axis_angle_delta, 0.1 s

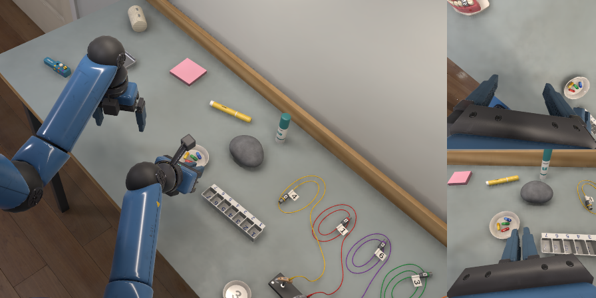R 580 162 51, 73 15 -67, 27 -96 8, 11. L 517 366 87, 6 -1 -100, 63 -78 4, 94. Camera 100 -351 1053, 45 41 -79, 74 -67 8

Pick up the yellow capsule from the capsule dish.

right position: 0.5 1.1 0.0
left position: 0.0 0.0 0.0
